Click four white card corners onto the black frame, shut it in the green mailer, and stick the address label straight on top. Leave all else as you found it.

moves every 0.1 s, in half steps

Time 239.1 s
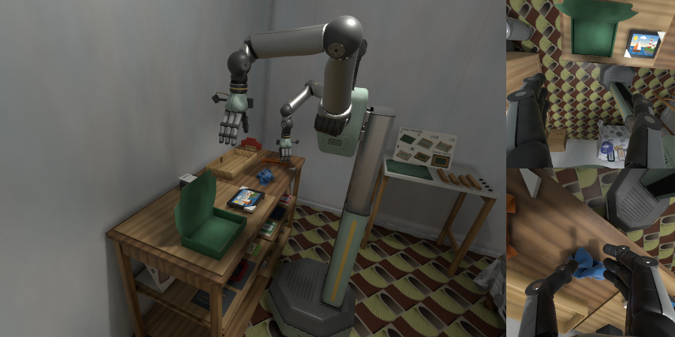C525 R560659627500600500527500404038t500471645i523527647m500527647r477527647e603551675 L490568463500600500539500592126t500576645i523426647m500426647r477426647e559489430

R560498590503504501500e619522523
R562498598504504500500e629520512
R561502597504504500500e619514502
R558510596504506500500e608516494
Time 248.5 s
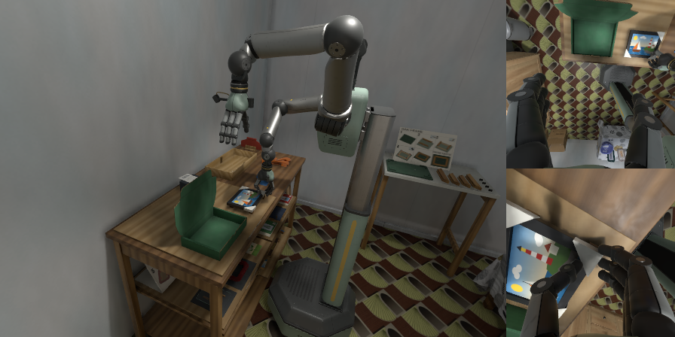C525 R526684558497600501599503516022t500479645i523520647m500519647r477518646e545574619 L490568464500600500539500592126t500576645i523426647m500426647r477426647e559489430

hold
Ri500498500
Rt500501500i500499500
Rt500499500i500501500m500501500
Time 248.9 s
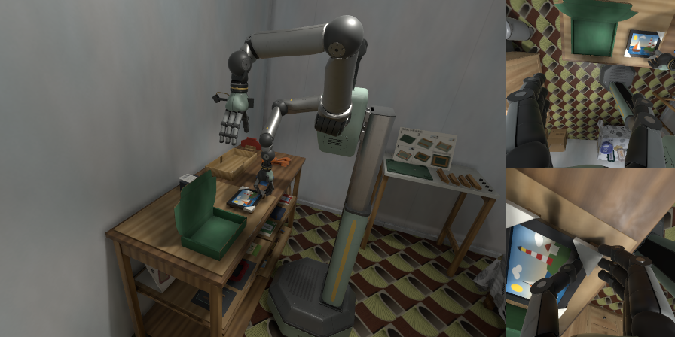C525 R526684558497600501599503516022t500479645i523520647m500519647r477518646e545574619 L490568464500600500539500592126t500576645i523426647m500426647r477426647e559489430

Rr500501500
R505498502t500499500i500501500m500502500r500502500
Rt500498500i500501500
Rt500497500i500503500m500503500r500504500
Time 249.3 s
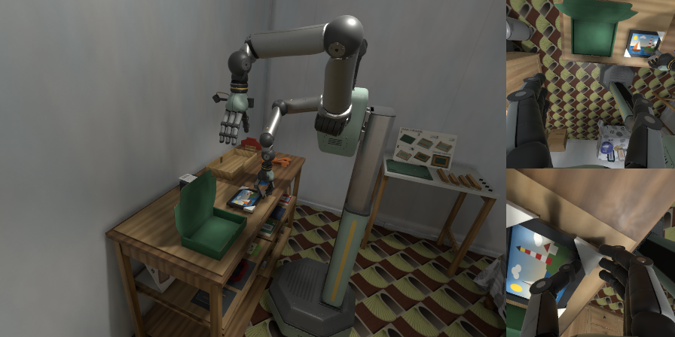C525 R526684558497600501599503516026t500477645i523522647m500521647r477520646e545574619 L490568464500600500539500592126t500576645i523426647m500426647r477426647e559489430

Rr500503500
Rm500503500
R503496501i500500499
R500490500t500499500i500501500m500502500r500502501
R497482499500498500500t500499500i500501500r500502501
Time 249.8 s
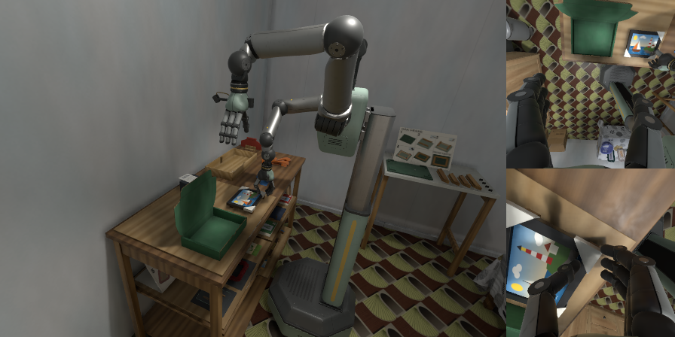C525 R526683558497600501599503516031t500475645i523524647m500524647r477523646e545574619 L490568464500600500539500592126t500576645i523426647m500426647r477426647e559489430

R490484494499488498500i500501500r500502500
R484488491500478496500
R481496490500472496500
R481502490501472497500
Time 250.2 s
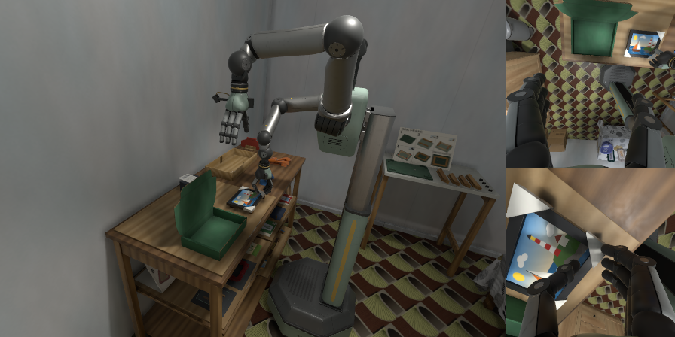C525 R523681556499600500595501530032t500474645i523524647m500525647r477525647e543571616 L490568464500600500539500592126t500576645i523426647m500426647r477426647e559489430

R487508493501482497500
R495512496500494500500
R500516500
R501516502
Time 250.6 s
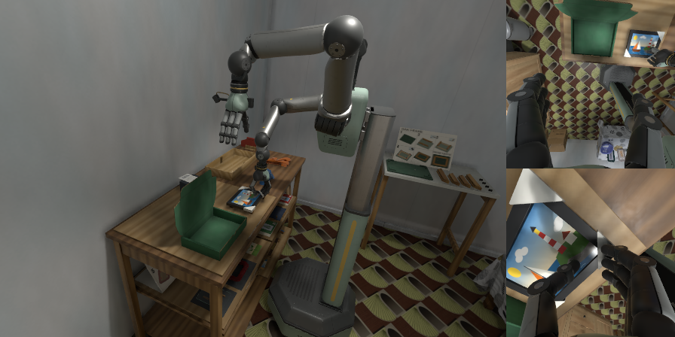C525 R520683555500600501593500538032t500474645i523524646m500524647r477525647e543572613 L490568464500600500539500592126t500576645i523426647m500426647r477426647e559489430

R503520501
R503524501
R501528502
R501530502i500503502
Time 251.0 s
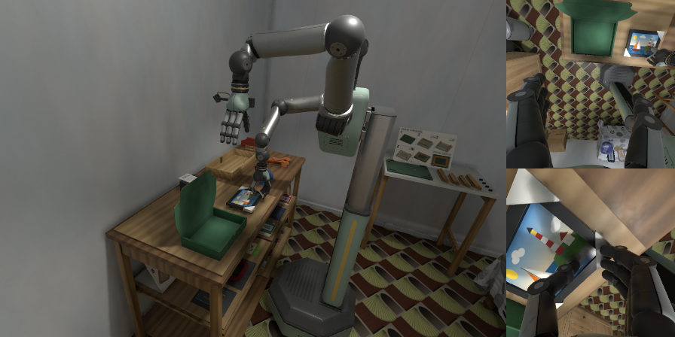C525 R521684555501600502593498538030t500474645i523522644m500522644r477525647e543573612 L491568464500600500539500592126t500576645i523426647m500426647r477426647e558489430

R501530502i500504503m500503503
Rm500504504
Ri500506504m500505505
Ri500506505m500506505
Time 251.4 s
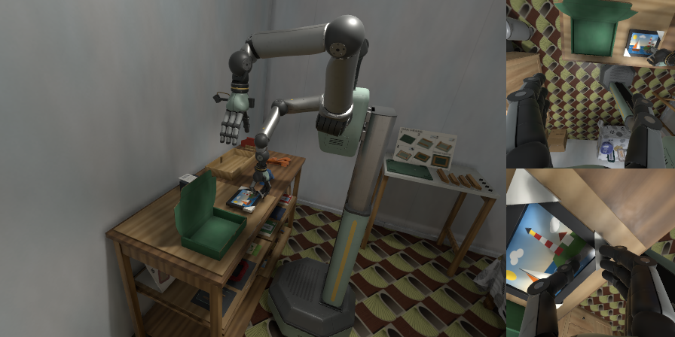C525 R521684555501600502593498538030t500474645i523521644m500522644r477525647e542573611 L491568464500600500539500592126t500576645i523426647m500426647r477426647e558489430

R501524502i500507505
R501504502i500508505m500507506
R504478503t500498500i500510505m500509505r500501500
R506450508496504502500t500497500i500511503m500510503r500502500
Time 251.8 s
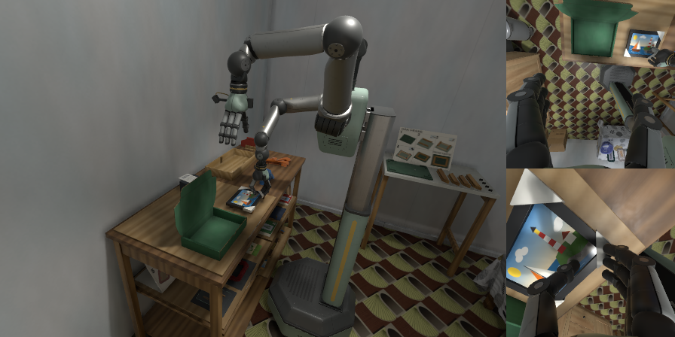C525 R520681555501600501593499537037t500474645i523529649m500528649r477525647e542572612 L489569464500600500539500592126t500576645i523426647m500426647r477426647e558489430

R508424514497510504500i500503499m500504499
R512408535499526503500i500497498m500498498
R515406562498542501500i500496498m500496498r500501500
R518430593498550501500i500497498m500497498e536456592
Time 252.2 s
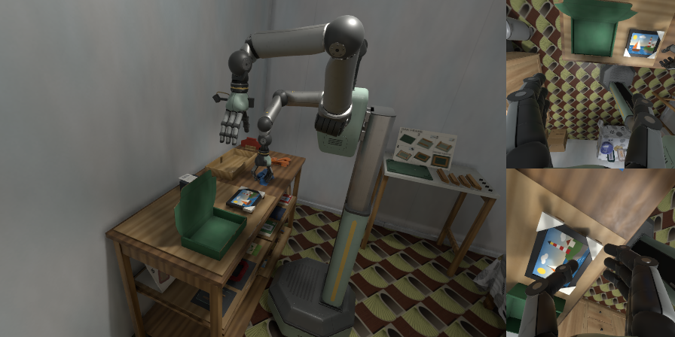C525 R522662564499600500599501515039t500471645i523528648m500528648r477527647e545562624 L490568463500600500539500592126t500576645i523426647m500426647r477426647e559489430

R520460614500552500500
R521482625499550498500
R522494626499550498500
R524500625500550500500
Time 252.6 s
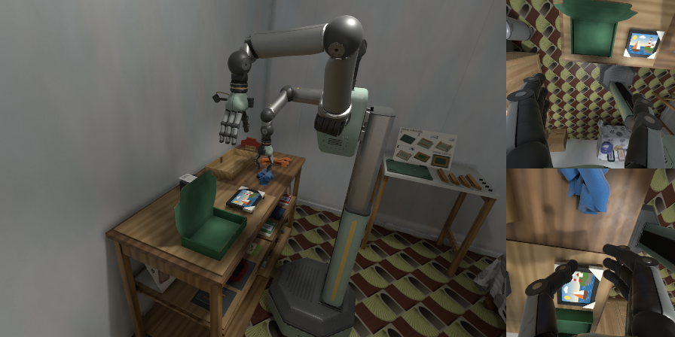C525 R526659591500600500597500477038t500471645i523527646m500527646r477527647e558558647 L490568464500600500539500592126t500576645i523426647m500426647r477426647e559489430

R525500627500550500500
R525498623500548500500e579492571
R524498625502550499500
R522500626502550499500
